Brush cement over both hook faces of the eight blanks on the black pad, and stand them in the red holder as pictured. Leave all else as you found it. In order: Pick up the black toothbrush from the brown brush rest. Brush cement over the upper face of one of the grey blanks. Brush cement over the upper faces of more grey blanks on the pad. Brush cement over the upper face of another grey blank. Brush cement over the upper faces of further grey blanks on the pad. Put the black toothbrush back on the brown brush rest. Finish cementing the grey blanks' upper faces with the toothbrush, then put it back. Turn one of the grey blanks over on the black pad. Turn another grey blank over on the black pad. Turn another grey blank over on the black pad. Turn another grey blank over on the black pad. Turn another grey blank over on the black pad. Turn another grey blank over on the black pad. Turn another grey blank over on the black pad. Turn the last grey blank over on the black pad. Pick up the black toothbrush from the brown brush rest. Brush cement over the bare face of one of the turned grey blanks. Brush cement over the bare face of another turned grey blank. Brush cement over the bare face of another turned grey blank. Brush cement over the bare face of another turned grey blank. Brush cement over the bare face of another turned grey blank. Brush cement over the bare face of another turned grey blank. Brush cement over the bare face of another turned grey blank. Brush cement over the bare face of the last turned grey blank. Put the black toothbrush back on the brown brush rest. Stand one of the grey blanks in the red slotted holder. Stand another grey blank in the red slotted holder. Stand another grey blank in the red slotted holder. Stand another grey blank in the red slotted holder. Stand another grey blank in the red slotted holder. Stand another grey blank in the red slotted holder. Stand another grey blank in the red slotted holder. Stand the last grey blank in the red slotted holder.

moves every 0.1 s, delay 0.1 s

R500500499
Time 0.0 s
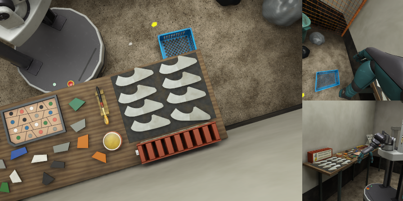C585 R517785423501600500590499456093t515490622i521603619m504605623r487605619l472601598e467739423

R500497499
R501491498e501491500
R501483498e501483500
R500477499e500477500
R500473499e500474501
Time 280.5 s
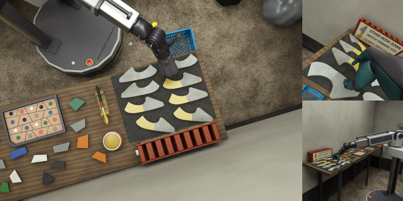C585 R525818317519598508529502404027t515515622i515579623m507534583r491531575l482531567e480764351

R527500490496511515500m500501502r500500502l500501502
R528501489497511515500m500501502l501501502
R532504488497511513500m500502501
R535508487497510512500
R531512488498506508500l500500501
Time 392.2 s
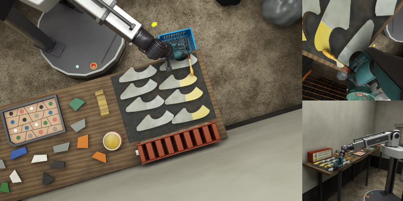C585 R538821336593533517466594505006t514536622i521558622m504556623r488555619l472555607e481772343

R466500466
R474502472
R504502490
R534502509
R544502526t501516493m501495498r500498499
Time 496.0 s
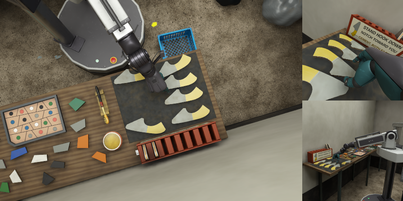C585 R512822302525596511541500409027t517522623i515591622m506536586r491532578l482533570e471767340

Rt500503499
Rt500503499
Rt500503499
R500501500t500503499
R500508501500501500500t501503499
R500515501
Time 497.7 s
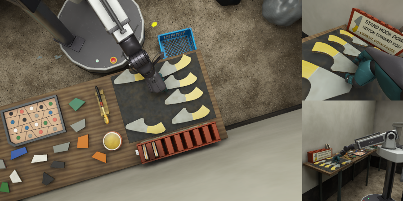C585 R511829302525596511539501408018t518530622i515588622m506536586r491532578l482533570e471773340

Rt497502500i499495500
Ri500494500
Ri500492500
Rt497498500i500496501
Rt498504498i501492500r500499499l501500500
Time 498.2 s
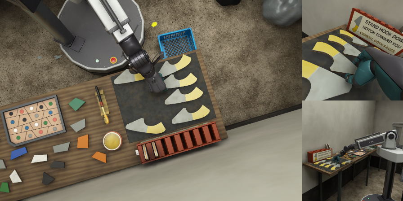C585 R511829302525596512539501408014t518530622i515581623m506536586r491532578l482533570e471773340

Rt498510496i501487499m501498496r500499496l501499497
R501500500t499515495i502484499l501499496
R501495500500500501500i501485499m500498496r500499496l502499496
R502486499499501503500t499512496i501488499m500498496r500499496l502500496
R504473499499502507500t500507498i500492500m500499496r500499496l501500496
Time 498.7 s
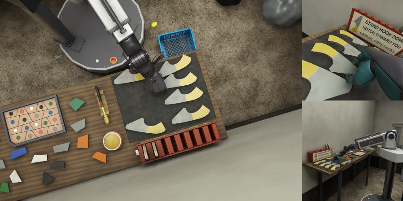C585 R511828302525596511539501408011t517530621i515578623m507534582r492531575l483531566e471772340

R507460500499502511500t501506499i501494500m500499496r500499496l501499496
R508453500500503514500t501507498i500492500m500499496r500499496l500499496
R508450500500504515500t502509497i501490499m500499496r500499496
R507448499499503515500t502511496i501488499m500499496r500499496l500500498
R506448497499502516500t501512496i501487499m500499496r500499496l501501498
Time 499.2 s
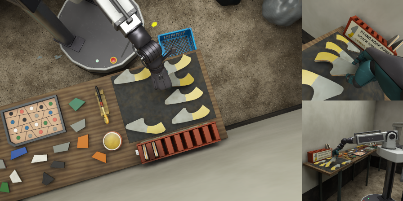C585 R514807302505599509533507406011t516530622i515579623m507532576r492529569l483530560e482752341

R504452489499502516500t501513496i502486499m500500497r500500496
R502458481498501517500t501514495i502485499m500500497
R499465472497499518500r500500497
R498471466496498518500m500501498r500500497
R497475463495497517500
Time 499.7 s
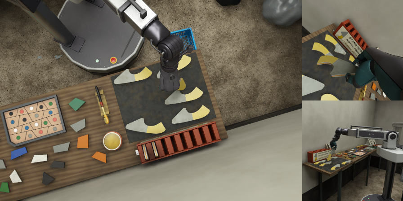C585 R513780293472596505527513405010t517531621i515578623m507532571r492528565l484531557e500729332

R496475462495497517500
R495476462495497517500
R495476462494497518500
R495476463494498517500
R495476463495498517500
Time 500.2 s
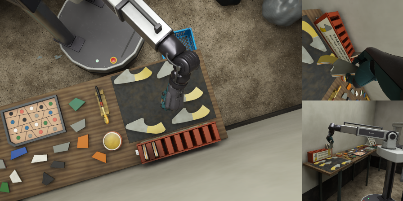C585 R509766272442582494528513405010t517531621i515578623m507533570r492528565l484531557e511722317

R495477463495497517500
R495479466495497516500
R497483473496498513500
R498488481497499509500
R499494490498499505500
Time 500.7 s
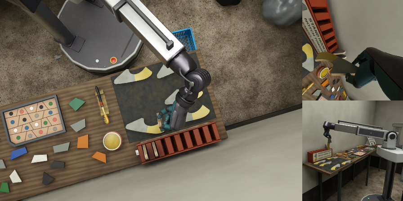C585 R506755255424563487528513405010t518531621i515578623m507533570r492528565l484531557e517720306

hold
hold
hold
hold
R502500493500499501500
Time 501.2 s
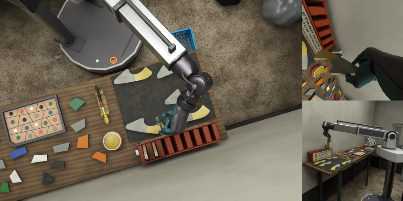C585 R505753253421560485528513405010t518531621i515578623m507533570r492528565l484531557e518720304

R505500485501497501500
R508500476501496502500
R510501469501496503500
R510502467501497502500
R510504469t501513496
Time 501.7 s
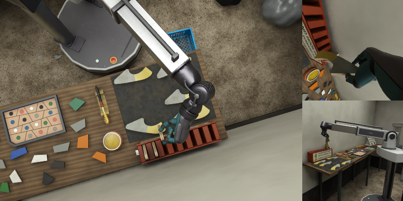C585 R508754243420557482532515406010t518531621i515578623m507533570r492528565l484531557e521721296

R507506478500499500500
R504508487
R502505494
hold
hold
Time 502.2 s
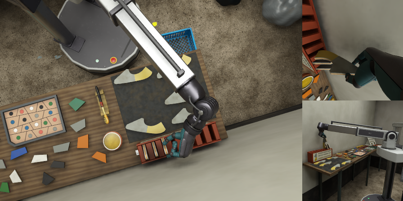C585 R511757232420557481533516407010t518531621i515578623m507533570r492528565l484531557e524723286

hold
hold
hold
R500499501
hold
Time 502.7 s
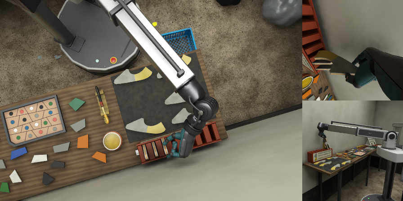C585 R511757232420557481533516407010t518531621i515578623m507533570r492528565l484531557e524723286

hold
hold
R503501501500500504500
R505504501499499507500
R504509499
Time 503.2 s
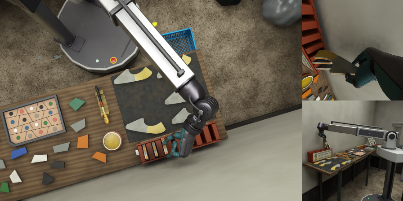C585 R512757233419555481533517407010t518531621i515578623m507533570r492528565l484531557e525724286

R501512499500500502500
R500508499
R500503500
hold
hold
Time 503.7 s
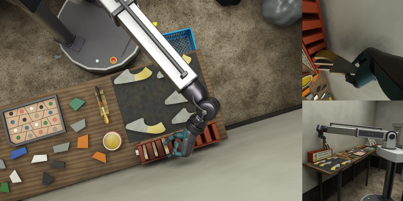C585 R512761232416551480533518407010t518531621i515578623m507533570r492528565l484531557e527729286

R500508499
R500518498
R501527498
R501532498500500499500
R501536498
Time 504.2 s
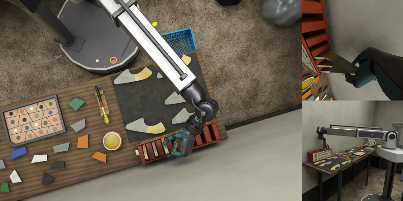C585 R512768232416551480533518407010t518531621i515578623m507533570r492528565l484531557e527735286

R501536498
R501531498
R501523498
R501518498
R501514499
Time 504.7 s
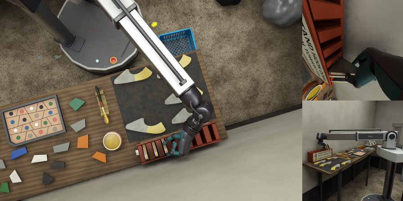C585 R513785231417552480533518407010t518531621i515578623m507533570r492528565l484531557e528750284

R500507500t500512497i501485499
R500502500
hold
hold
R500498500t501506498i501492499r500500499l500499500
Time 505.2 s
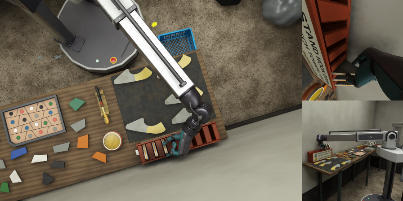C585 R513789230417552480533517407010t518531622i514579623m507533570r492528565l484531557e528754284

Rt501500500i501500500r500500501l501500500
R500498500t500499500i500501500r499500500l500501500
R502497501r500500499l500501500
R507495503t499499500i499500500r500500499
R512492505t500498500i500501500
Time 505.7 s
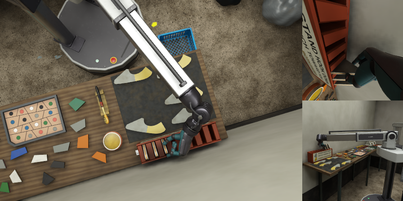C585 R514788231417552480533517407012t518530622i514581623m507533570r492528565l483532556e529752284

R514486506t500494500i500504500m500500501r500500501l500500501
R513481505t498487500i500509499m500501508r499501505l500500505
R508481503t498481500i501511498m500502509r499501506l499500507
R503484501t498481500i501512498m500502509l499500510
R500491500m500502508r500501503l500500505
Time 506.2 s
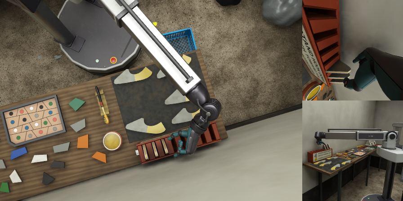C585 R519779233417552480533517407038t516511622i515593621m507534579r492529571l482531563e533745286

R500497500t499493500i500503499m500502507r500501503l500501503
Rr500501503l500501502
Ri500498501m500501503r500501503l500501503
Rr500501503
Ri500498501r500501503 B496499500
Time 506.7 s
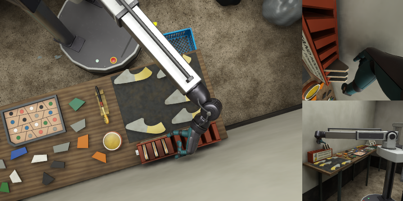C585 R519778233417552480533517407047t515504622i515595621m507536586r492531576l482532568e533744286

Ri500498501l500500502 B484496500
Ri500497501l500500503 B470492500
B463490500
B465491500
Ri500499500 B478494500
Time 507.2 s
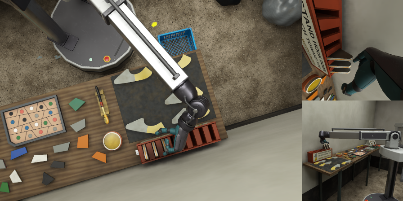C585 R505778236417552480533517407045t515504622i515592622m507536587r492532578l482532570e522744288

hold
hold
hold
hold
hold
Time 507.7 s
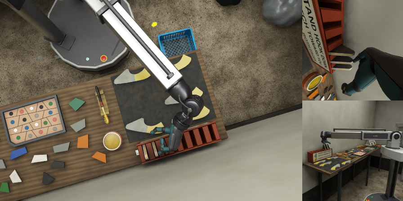C585 R503779236417552480533517407045t515504622i516591622m507536587r492532578l482532570e517744289

hold
hold
hold
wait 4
R497500510
R494500522
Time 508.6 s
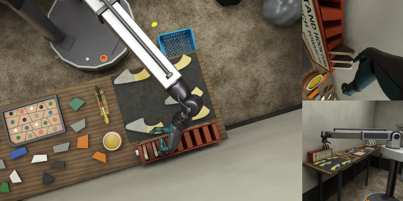C585 R502778236417552480533517407045t515504622i516591622m507536587r492532578l482532570e516744289

R492500535501500498500
R491502543502500496500
R494507544504499491500
R498512540505498487500
R501513534506498485500
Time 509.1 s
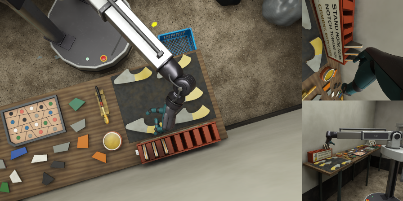C585 R498782259425563481537517409045t515504622i516591622m507536587r492532578l482532570e506742310

R503514529507499484500
R504514527508499483500
R504514526507498483500
R503514525507498484500
R503515525507498484500
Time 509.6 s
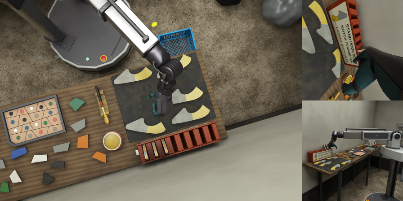C585 R501790273445583487545516412045t515504622i516591622m507536587r492532578l482532570e497741319

R503515525507498483500
R503515525507498483500
R503515525507498483500
R503515525507498484500
R503515525507498484500
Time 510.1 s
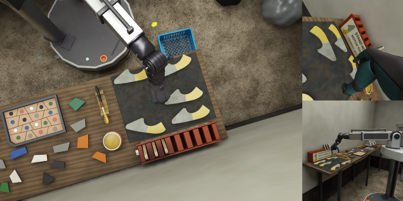C585 R503798288474596497553512416045t515504622i515591622m507536587r492532578l482532570e483744328

R503516525507498484500
R503516526507498484500
R503516525507498484500
R503518526507498483500
R503520527507498484500
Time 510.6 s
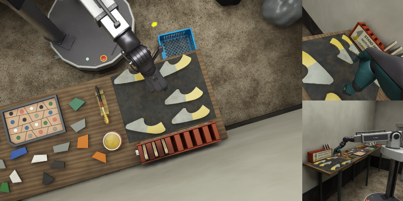C585 R506808304507599510559504420045t515504622i515591622m507536587r492532578l482532570e468754338

R504525529506498487500
R505529529505499490500
R505526524503500494500
R504520516
R502511508
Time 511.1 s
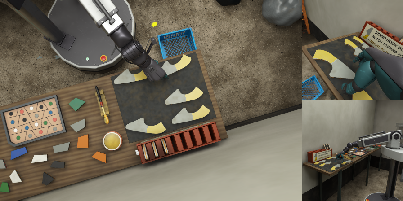C585 R509821317522596517561500421045t515504622i515591622m507536587r492532578l482532570e463767347

hold
hold
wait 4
R501501499
hold
R500500499
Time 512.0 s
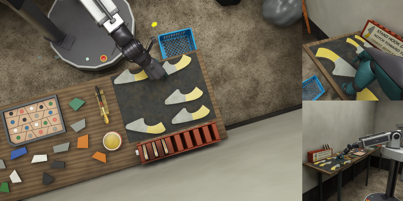C585 R509822318522596517561500421045t515504622i515591622m507536587r492532578l482532570e463768347

hold
hold
Rt500504500
Rt501513501
Rt501513501
Rt502512501
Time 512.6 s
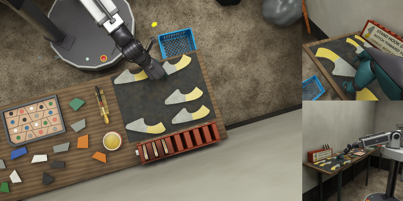C585 R509822318522596517561500421035t516514623i515591622m507536587r492532578l482532570e463768347

Rt501507500
hold
Rt500503500
Rt500504500
Rt501504499
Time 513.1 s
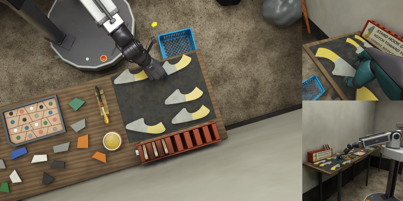C585 R509822318522596517561500421027t517522623i515591622m507536587r492532578l482532570e463768347

hold
Rt501503499
Rt501504499
R501502499t500504499
R501508500
R501514500500499500500t500501500
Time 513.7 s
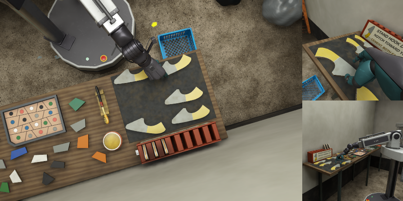C585 R509823318522596517561500421020t518529622i515591622m507536587r492532578l482532570e463768347

R500517500
R500516500
R501509500
hold
hold
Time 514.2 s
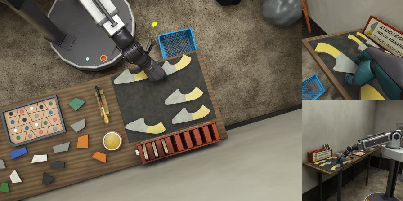C585 R509829318522596517562500421020t518529621i515591622m507536587r492532578l482532570e463773347

Rt497498500i500487501
Rt497500500i500485501
Ri500493501
Rt497499500i500494501
R500501500t498505498i500490500m500499497r500499497l501500498
Rt499510497i501484500m500498496r500499496l502499496
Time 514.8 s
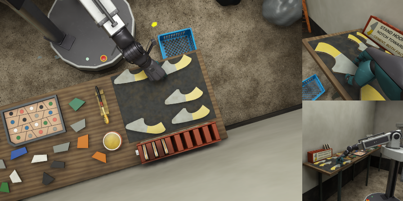C585 R509829318522596517562500421017t518528621i515583623m507536587r492532578l482532570e463773347

R500498499500501501500t499511496i501485499m500498496r500499496
R501491499499502502500m500498496r500499496l502499496
R503479500499504505500t500512496m500498496r500499496l501499496
R505466501498508509500t501513496i501488499m500499496r500499496l501499496
R506457502497510512500t502513497m500499496r500499496l501499496
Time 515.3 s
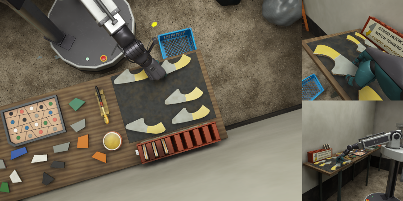C585 R509825318519597516559502419015t516527621i515580623m507534581r492530573l483531564e465769348

R507453501497511513500i501488500m500499496r500499496l501500496
R507451500497512514500m500499496r500499496
R506450500498512515500m500499496r500499496
R506455499497510516500t502511496i502486499m500499496r500499496l500501498
R506465496497507517500
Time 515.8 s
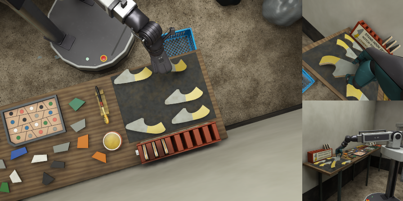C585 R511800319497600509539510409013t516528621i514581623m507532574r492529568l484530559e479745354

R506474493496504517500m500500497r500500497
R506481492495501518500
R505487491495499518500
R505491491495499518500i501488500m500501499r500501498
R505493491495498518500
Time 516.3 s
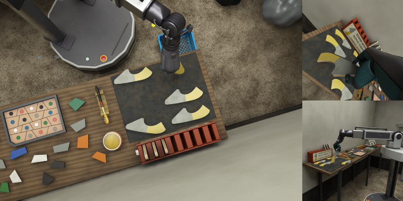C585 R513786315466594502529512405013t518528621i515580623m507532570r492528565l483531557e497735354

R504495490495498518500
R504496490495498518500
R504496490495497518500
R504496490495497518500
R504496491495498517500
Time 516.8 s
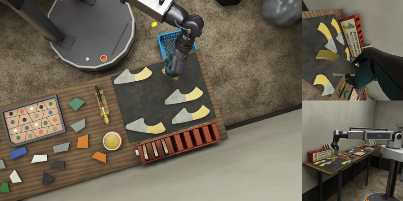C585 R514782310437577491528513405014t518528621i515581623m507533570r493529565l483531557e513738352

R503497492496498514500
R502498493497498511500
R501498495498499507500
hold
R500500500500500501500
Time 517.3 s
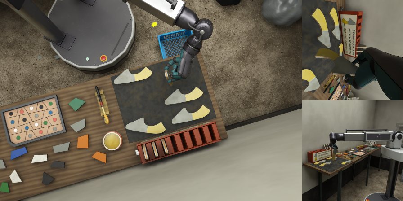C585 R514780306421559484528513405014t518528621i515580623m507533570r493529565l483531557e522743351

hold
hold
Rt499511497r499500498 B504498500
B514493500
B528486500
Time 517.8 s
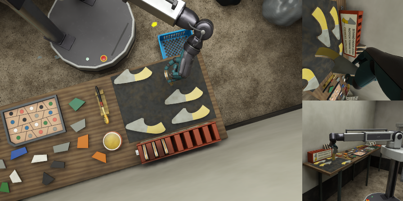C585 R514779306421559484528513405014t518528621i515580623m507533570r492529564l483531557e523743351

B539480500
B544477500
B542478500
B533483501
B520490501
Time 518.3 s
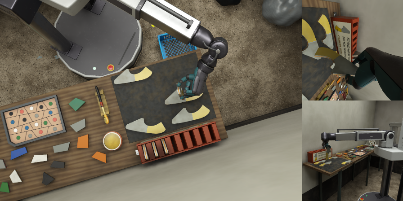C585 R530780285420559485528513405014t517528621i515580623m507533570r492529564l483531557e538743330

hold
hold
hold
hold
Rt502511497
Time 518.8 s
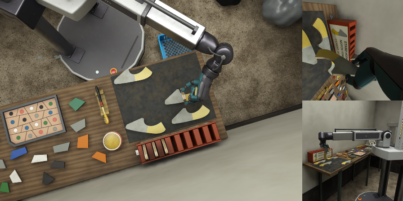C585 R531780284421559484528513405014t517528621i515580623m507533570r492529564l483531557e539743329

hold
hold
R496493493500500501500
R492486485499500502500
R488479477499499504500
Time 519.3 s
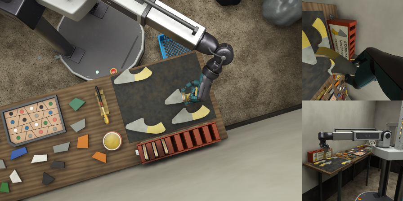C585 R530778281420558484528513405014t518528621i515580623m507533570r492529564l483531557e538741326

R484473471498499505500
R482470468498499505500t499511497
R482470467498499506500
R482470468498499506500
R483472471498499505500
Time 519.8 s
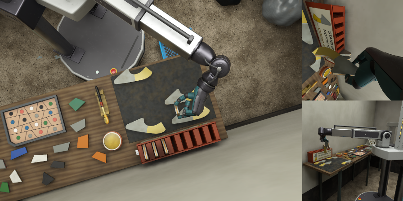C585 R522764267416550482528513405014t518528621i515580623m507533570r492529564l483531557e534733316

R487478477498500504500
R491485484499500503500
R496492491499499502500
R499497497
hold
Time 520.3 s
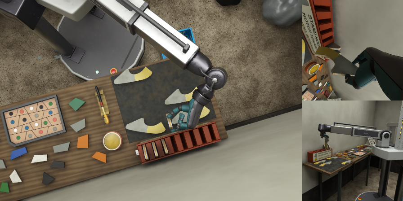C585 R515754256413545480528513405014t518528621i515580623m507533570r492529564l483531557e530727307

hold
R504502493501499503500
R507503484501498505500
R510505475502498507500
R511506469502497508500
